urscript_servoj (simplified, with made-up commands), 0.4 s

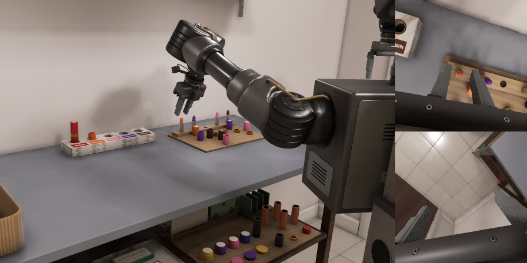R joints 141 16 -141 68 -84 55 122, 572 -311 263, 0 0 -100, 0 100 0, 110. L joints 117 33 -120 74 -75 3 -18, 679 411 99, 34 23 -91, 56 -83 0, 32. Torso joints 548. Base. Camera -761 623 460, 94 -18 -29, -17 -98 5
right: servoj([2.4571, 0.2835, -2.4696, 1.1935, -1.4640, 0.9687, 2.1295])
right: rq_move(0)
left: servoj([2.0504, 0.5799, -2.1011, 1.2914, -1.3068, 0.0505, -0.3125])
left: rq_move(180)
set_torso([0.548])
set_base([0.000, 0.000, 0.0000])

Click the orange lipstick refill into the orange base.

right: servoj([2.4562, 0.2822, -2.4707, 1.1916, -1.4640, 0.9698, 2.1284])
left: servoj([2.0338, 0.5849, -2.1005, 1.2989, -1.2939, 0.0375, -0.3065])
set_base([0.000, 0.000, -0.0006])
